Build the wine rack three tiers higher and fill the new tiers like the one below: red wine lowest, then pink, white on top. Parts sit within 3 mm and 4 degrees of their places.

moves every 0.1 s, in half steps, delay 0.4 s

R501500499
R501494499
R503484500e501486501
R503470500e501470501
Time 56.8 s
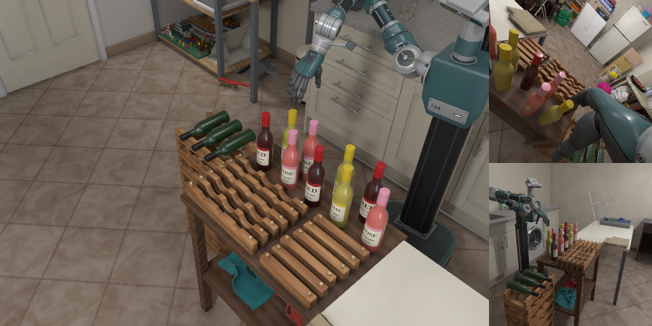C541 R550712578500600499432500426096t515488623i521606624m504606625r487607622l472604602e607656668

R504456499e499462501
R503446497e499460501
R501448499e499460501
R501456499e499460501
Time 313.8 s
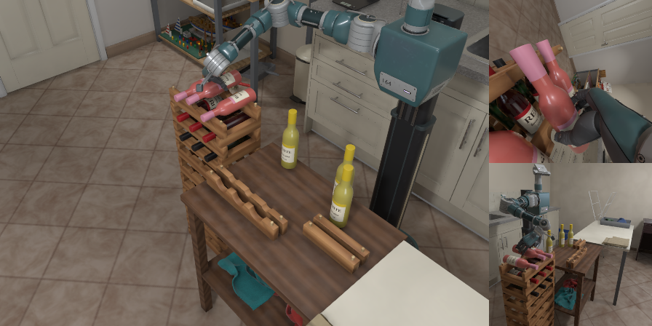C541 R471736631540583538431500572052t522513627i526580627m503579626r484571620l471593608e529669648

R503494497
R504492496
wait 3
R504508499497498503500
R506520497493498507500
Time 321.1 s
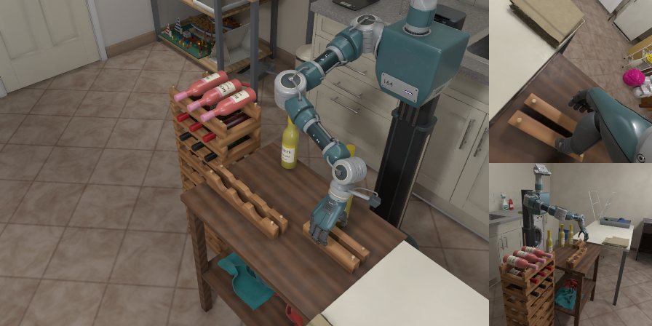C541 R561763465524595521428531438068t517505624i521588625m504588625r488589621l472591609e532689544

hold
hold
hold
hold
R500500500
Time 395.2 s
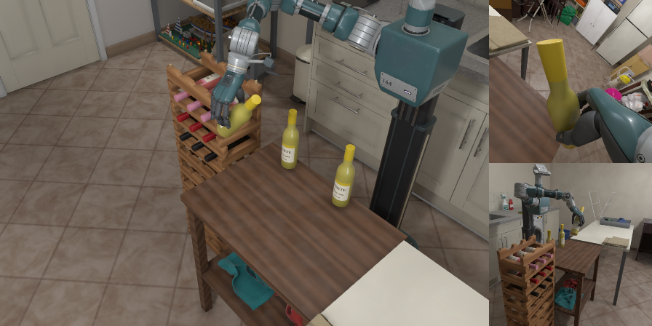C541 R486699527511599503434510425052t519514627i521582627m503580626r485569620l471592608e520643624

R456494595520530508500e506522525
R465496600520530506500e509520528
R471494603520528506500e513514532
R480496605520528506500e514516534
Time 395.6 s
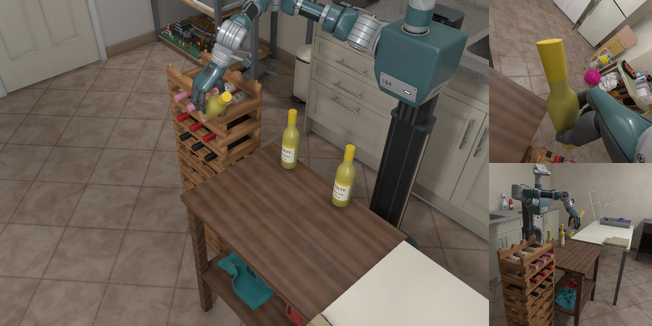C541 R469699545505599514418512445052t519514627i521582627m503580626r485569620l471592608e521646629

R488496606518526504500e514524534
R495496607518526501500e516528535
R497494610518526501500e517524534
R499496609520526500500
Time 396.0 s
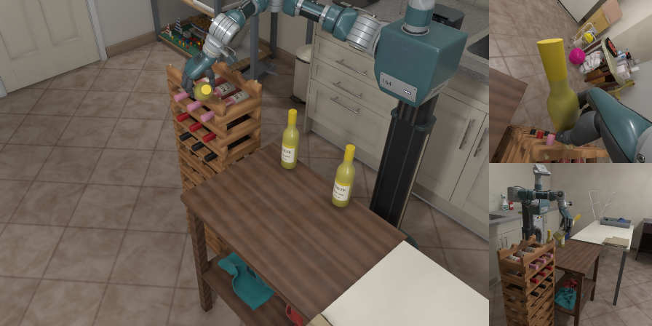C541 R460700568505596527407514466051t520515627i521582627m503580626r485569620l471592608e523650636

R502498609518526499500
R502498606520528497500
R500500605521530496500
R499502600523532494500
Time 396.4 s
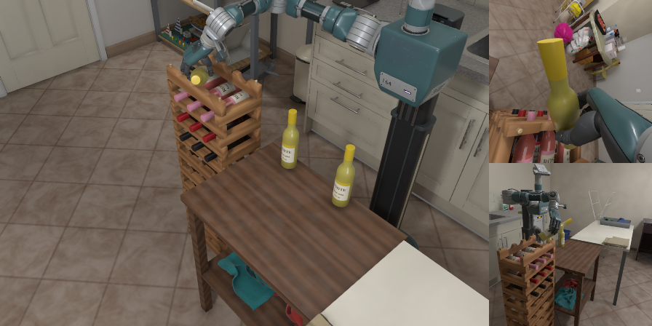C541 R458700592510592538402515488051t520515627i521582627m503580626r485569620l471592608e527655644

R499504595521532493500
R499506583521532493500
R499508575521532493500
R499508564520532491500
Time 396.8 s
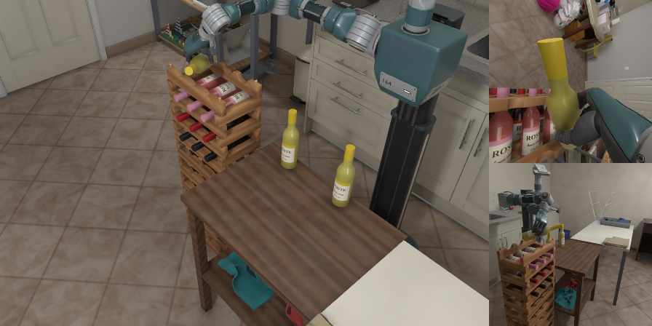C541 R458700616521586547402517511051t521515627i521582627m503580626r485569620l471592608e530659650

R499510555518532490500
R499512544517530489500
R499514533516530487500
R500512520514526489500
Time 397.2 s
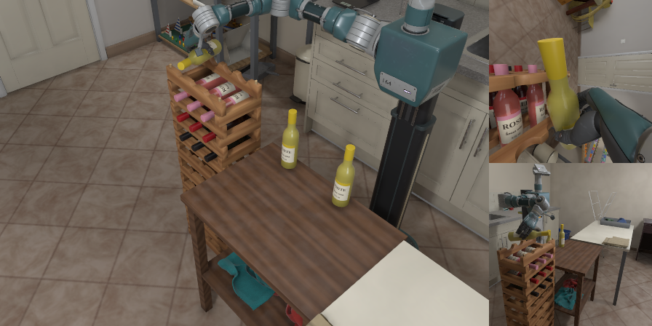C541 R457702636538576552409519538051t521515627i521582627m503580626r485568620l471592608e530660649

R501512510513522490500
R503514506508514494500
R503518503503508497500
R504510501
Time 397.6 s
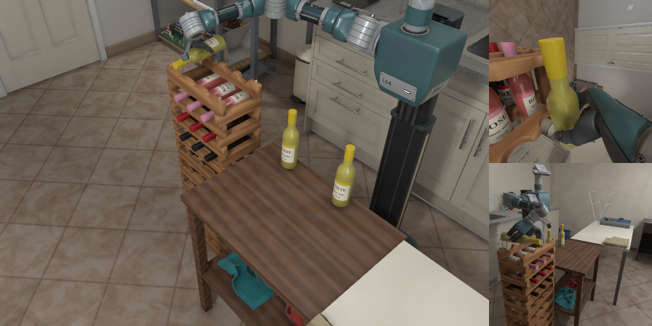C541 R457706646557565550423521560051t522515627i521583627m503580626r485568620l471592608e524658641

hold
hold
hold
hold
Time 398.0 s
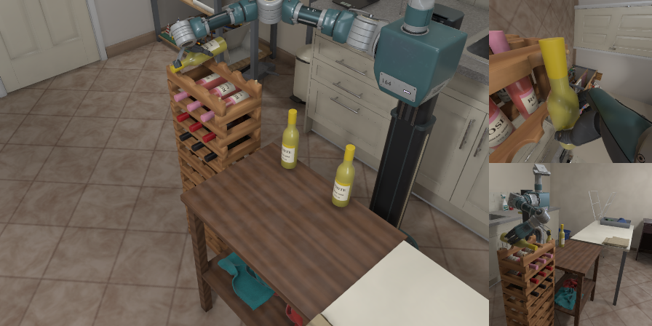C541 R457710647566559546432521570051t522515627i521583627m503580626r485568620l471592608e520659634

hold
hold
hold
R507492499
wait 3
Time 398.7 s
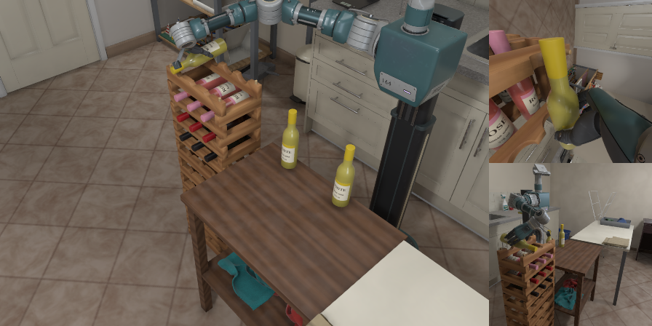C541 R457711647566559546432521571051t522515627i521583627m503580626r485568620l471592608e520660634

R506506500494500506500
R508518500490500510500
R508526503492500511500
R506528500494500508500
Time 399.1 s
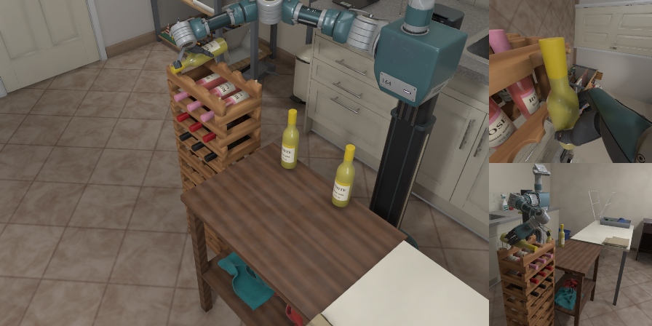C541 R457710647566559546432521571051t522515627i521583627m503580626r485568620l471592608e520659634

R504524499496500504500
R503516497
R504506499
R504502499
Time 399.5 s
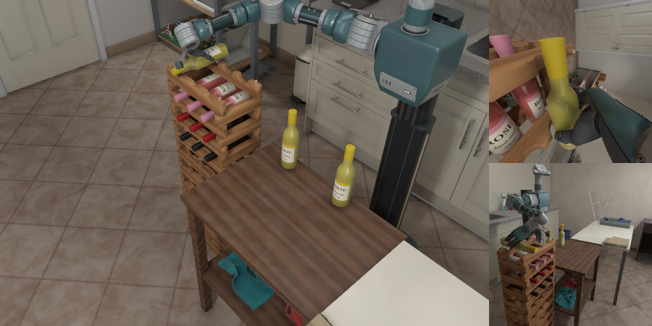C541 R458716648562565543431521569051t522515627i521583627m503580626r485568620l471592608e522661638

hold
hold
hold
hold
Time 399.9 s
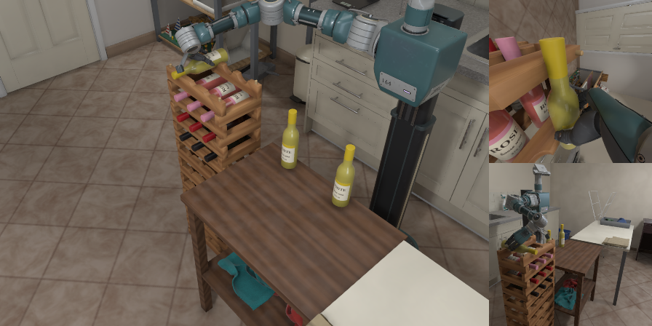C541 R458720647562566542431521569051t522515627i521583627m503580626r485568620l471592608e522662638

hold
R504492499
R504490499
R504490499
R503492497
R503496497
R503500497
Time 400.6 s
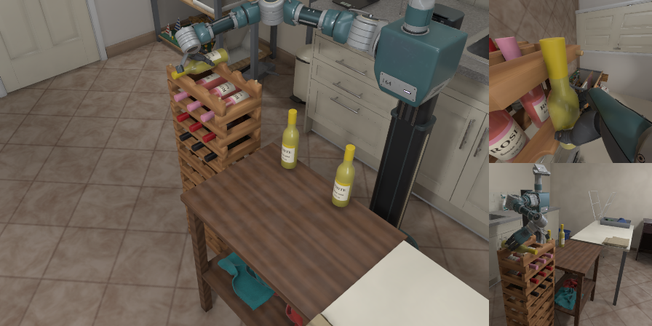C541 R458720647562566542431521569051t522515627i521583627m503580626r485568620l471592608e522662638

R504500499
hold
hold
hold
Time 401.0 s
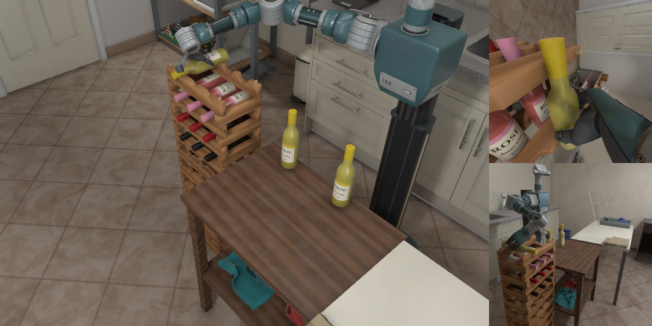C541 R457720647562566542431521569051t522515627i521583627m503580626r485568620l471592608e522662638

hold
Rt490487498i500507500m500510500r499512500l501498501
Rt488473495i500510500m500514500r500514501
Rt490473494i500512499m500515500r502516502
R504500501t496483496i500504499m500506499r500515500
Rt498502499i500498499m501497499r501509500
Rt499511502m501494499r501504500
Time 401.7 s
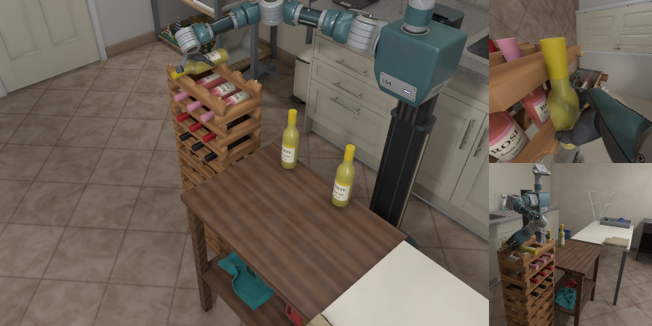C541 R457720647562566542431521569053t521515627i521584627m503582627r485569620l471592608e522662638

Rt499513502i500496500m501495500r501500501
Rt500510501i500498500
Rm500499500r501499500
Rt500503500
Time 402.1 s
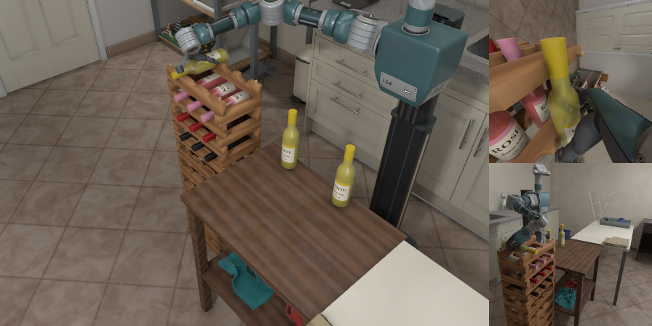C541 R457720647562566542431521569087t510491622i521592626m503593626r486589621l472590609e522662638

hold
Rt500501500
R503496500
R504480501
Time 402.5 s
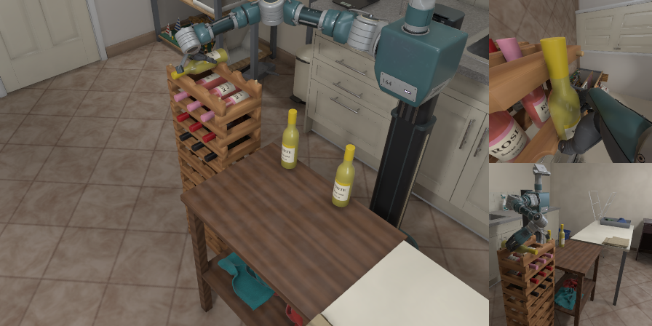C541 R457720647562566542431521569068t510505624i521588626m504588626r487589621l472590609e522662638

R503462503
R497446506499500501500e504482499
R489438511496500507500e500476497
R469442517490500516500e500482494
R453456524484500521500
R451474524485500524500
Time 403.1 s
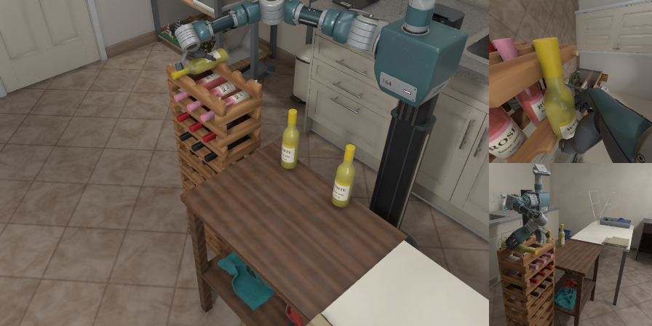C541 R457716648562567542431521569067t510506624i521588626m504588626r488589621l472590609e522662638

R456486521486500523500
R469492517489500517500
R482494510493498513500
R493496504497498508500
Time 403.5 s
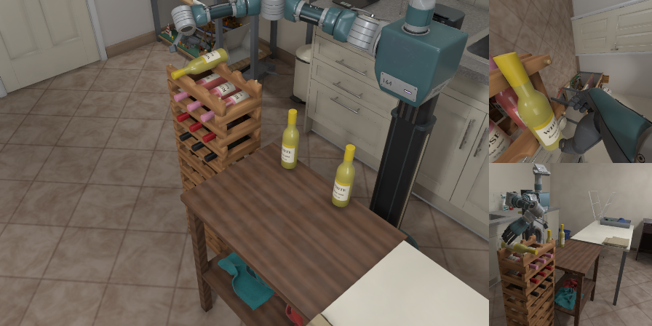C541 R450705651555575537429519568067t510506624i521588626m504588626r488589621l472590609e522658638

hold
hold
hold
hold
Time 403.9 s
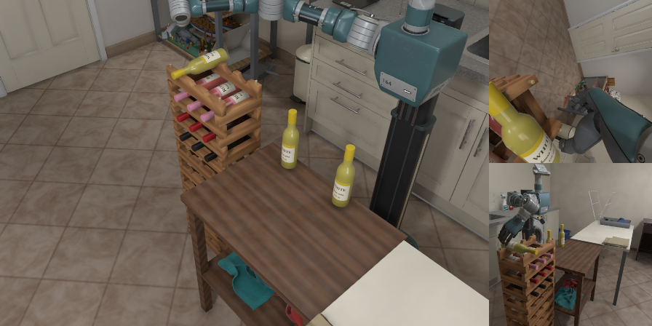C541 R441704655544585530426515566067t510506624i521588626m504588626r488589621l472590609e522657636

hold
B499500499
B492497494
B480491485
B466484475
B455479467
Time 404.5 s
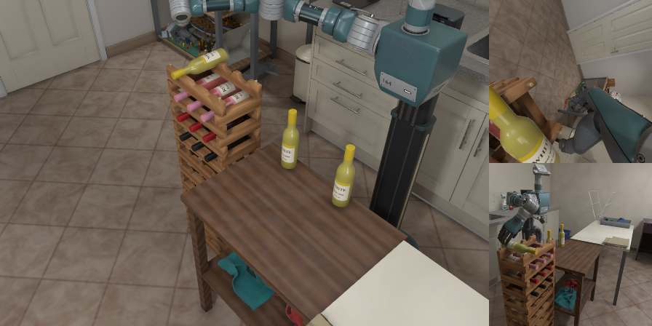C541 R441704655543585530426514566067t510506624i521588626m504588626r488589621l472590609e522657637

B448477462
B446477461
R504496490500500500500 B450479463
R503496489 B458482469
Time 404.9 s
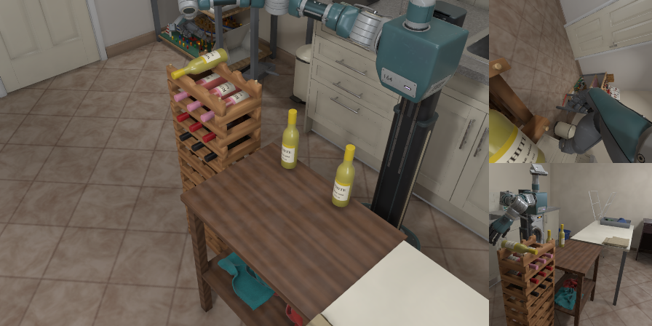C541 R450704674545585528430514570067t510506624i521588626m504588626r488589621l472590609e528657649

B469487477
B483493488
hold
hold
